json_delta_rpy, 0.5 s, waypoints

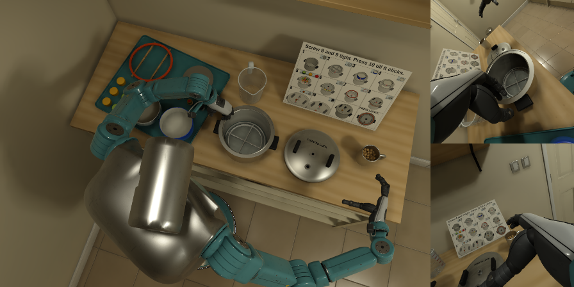R 514 -434 219, 22 88 -42, 97 -23 3, 96, tips 15 -30 113, 21 123 113, 4 123 114. L 387 130 217, -9 20 -97, -55 81 22, 32, tips 15 -23 124, 21 -70 125, 4 -70 125. Base. Camera 60 -233 1395, 19 24 -95, 67 -74 -5

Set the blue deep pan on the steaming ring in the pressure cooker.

{"right": {"position": {"x": 0.1, "y": 0.0, "z": -0.1}, "thumb": {"thumb_x": -0.1, "thumb_y": 0.0, "thumb_z": 0.0}, "index": {"index_x": 0.0, "index_y": 0.0, "index_z": -0.1}, "middle": {"middle_x": 0.1, "middle_y": 0.1, "middle_z": -0.3}}, "left": {"position": {"x": -47.2, "y": 108.6, "z": -15.0}, "rotation": {"roll": 3.8, "pitch": 3.0, "yaw": -19.3}, "thumb": {"thumb_x": 0.1, "thumb_y": 0.1, "thumb_z": 0.0}, "index": {"index_x": -0.2, "index_y": 0.2, "index_z": -0.2}, "middle": {"middle_x": 0.0, "middle_y": -0.1, "middle_z": 0.0}}}
